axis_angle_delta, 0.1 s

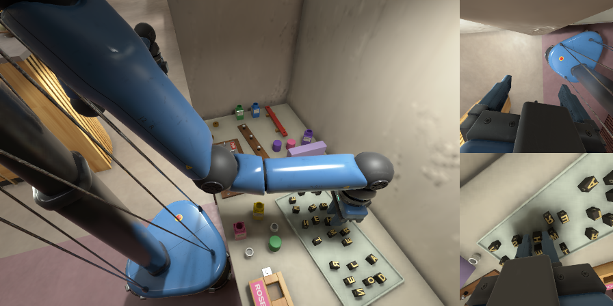R 453 -483 51, 0 0 -100, -61 -79 0, 23. L 299 329 143, 1 1 -100, -56 -83 -1, 94. Base. Camera 91 -536 629, 34 57 -75, 82 -57 -6

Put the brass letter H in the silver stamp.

right position: 0.1 0.0 -1.5; rotation: -0.69 -0.73 0.01 0.1
left position: 0.1 0.0 0.0
base: 0.0 0.0 0.0
